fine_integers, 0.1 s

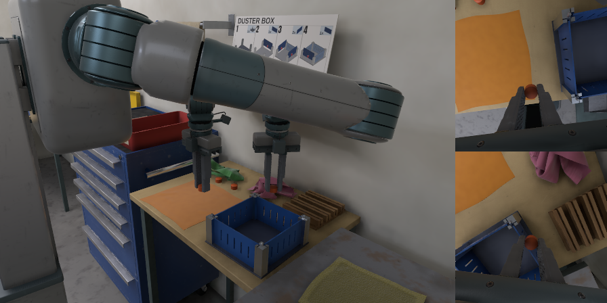R 531 -119 976, 0 0 -100, 87 -50 0, 25. L 358 7 976, 0 0 -100, 12 -99 0, 25. Base. Camera -95 -774 1428, 54 77 -36, 82 -57 1
53084,-11931,97636,-27166,-15740,-1,2494,35781,664,97573,-31356,-1916,-62,2469,0,0,0

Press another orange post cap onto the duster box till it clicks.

53006,-17831,97539,-27188,-15754,61,1520,34198,-4301,97448,-31405,-1918,-70,1523,-13,-2,0
